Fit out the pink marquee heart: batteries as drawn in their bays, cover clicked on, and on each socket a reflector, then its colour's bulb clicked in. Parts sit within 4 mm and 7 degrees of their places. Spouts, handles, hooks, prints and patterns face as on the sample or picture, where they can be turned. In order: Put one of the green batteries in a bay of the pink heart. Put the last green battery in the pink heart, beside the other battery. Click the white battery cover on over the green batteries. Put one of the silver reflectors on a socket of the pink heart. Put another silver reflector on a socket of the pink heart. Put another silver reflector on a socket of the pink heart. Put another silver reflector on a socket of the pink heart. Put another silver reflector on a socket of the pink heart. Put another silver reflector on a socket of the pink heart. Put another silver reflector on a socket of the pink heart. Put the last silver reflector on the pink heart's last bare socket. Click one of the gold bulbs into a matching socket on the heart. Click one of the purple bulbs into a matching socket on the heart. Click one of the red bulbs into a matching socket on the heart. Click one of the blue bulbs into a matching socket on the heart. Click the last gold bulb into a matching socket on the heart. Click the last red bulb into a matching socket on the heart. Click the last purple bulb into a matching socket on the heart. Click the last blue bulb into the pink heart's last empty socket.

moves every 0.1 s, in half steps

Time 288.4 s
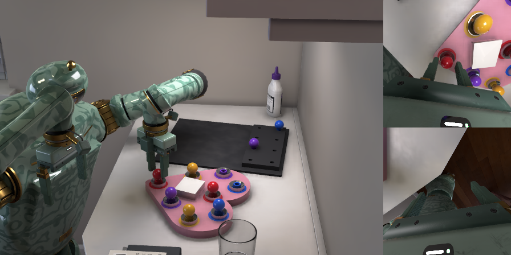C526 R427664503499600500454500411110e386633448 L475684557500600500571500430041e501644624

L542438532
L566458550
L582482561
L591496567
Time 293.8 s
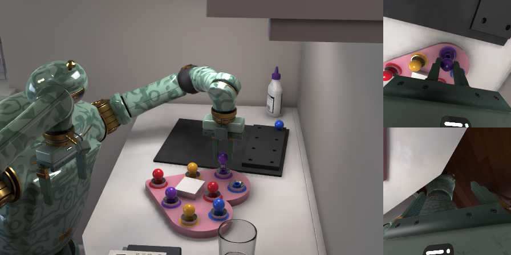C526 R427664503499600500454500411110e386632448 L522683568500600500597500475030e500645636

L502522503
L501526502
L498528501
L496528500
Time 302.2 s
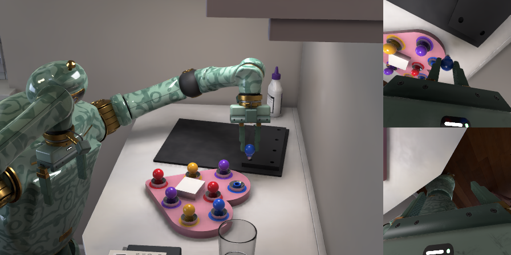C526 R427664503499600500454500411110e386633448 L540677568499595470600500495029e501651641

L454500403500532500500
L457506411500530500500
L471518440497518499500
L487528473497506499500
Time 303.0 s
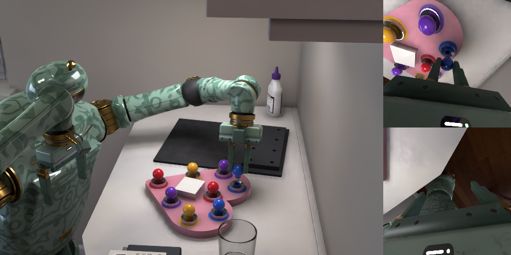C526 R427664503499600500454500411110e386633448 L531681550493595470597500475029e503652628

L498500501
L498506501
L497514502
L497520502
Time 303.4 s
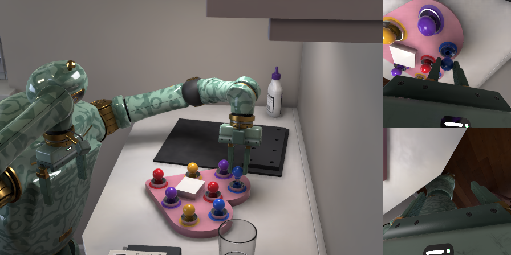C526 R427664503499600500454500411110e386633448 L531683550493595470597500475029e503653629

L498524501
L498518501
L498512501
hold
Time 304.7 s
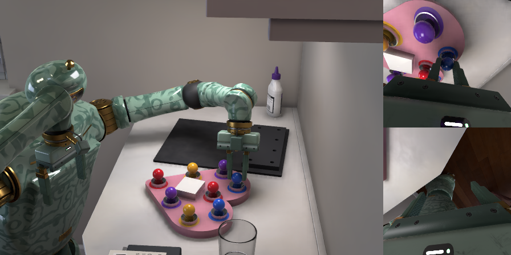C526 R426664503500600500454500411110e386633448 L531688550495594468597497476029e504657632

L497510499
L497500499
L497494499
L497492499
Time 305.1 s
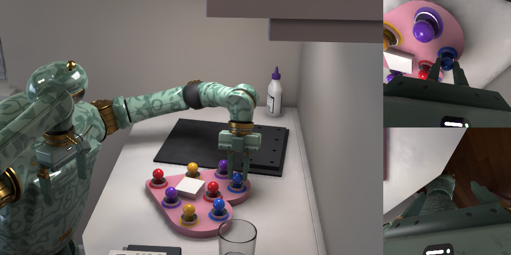C526 R427664503499600500454500411110e386633448 L531688550494595470597499476029e504656630

hold
hold
hold
L496492500499500503512
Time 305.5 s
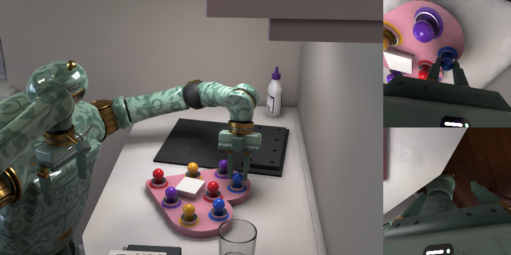C526 R427664503499600500454500411110e386632448 L531687550494595470597499475029e504656630

hold
hold
hold
L501500502
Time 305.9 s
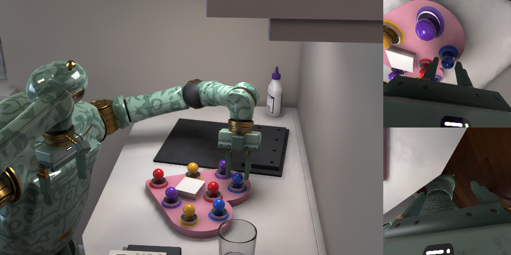C526 R427664503499600500454500411110e386633448 L530687550493595470597500475041e504655630

L500482500
L498458501500500500529
L494426502
L488404503
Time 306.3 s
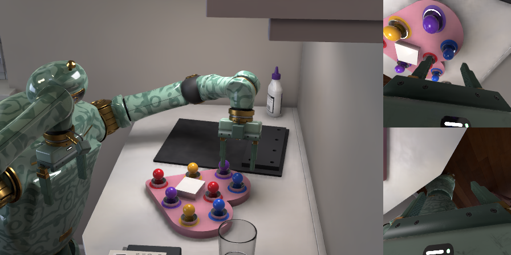C526 R427664503499600500454500411110e386633448 L530676550493595470597500475070e503651628

L466400506
L446414509
L444442510
L456468509
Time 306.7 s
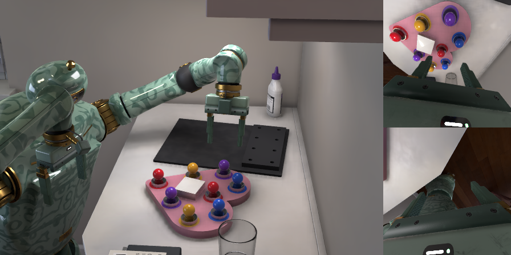C526 R427664503499600500454500411110e386633448 L520660552493595471597499475070e499641628

L476488506
L489496502
hold
L498498501
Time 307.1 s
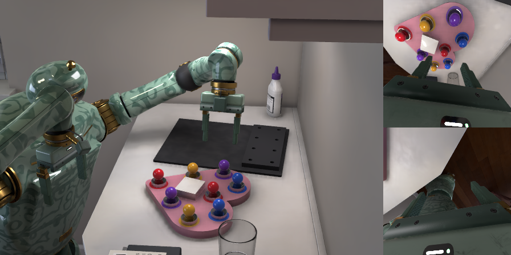C526 R427664503499600500454500411110e386633448 L518659552493595471597500475070e499640629

hold
hold
hold
hold
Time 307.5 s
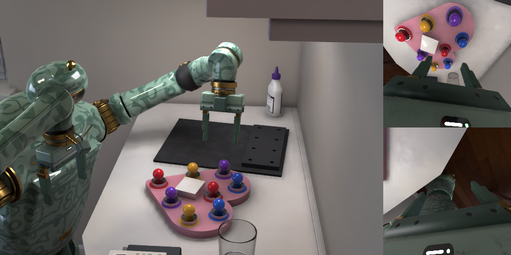C526 R427664503499600500454500411110e386633448 L518659553493595471597500475070e499640630

hold
hold
hold
hold
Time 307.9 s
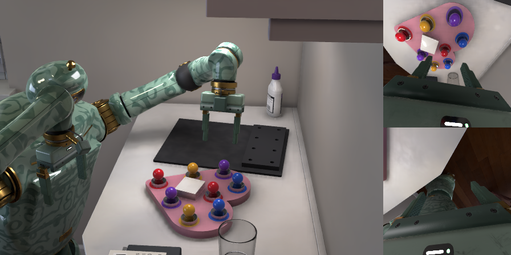C526 R427664503499600500454500411110e386633448 L518659553493595471597500475070e499640630

done
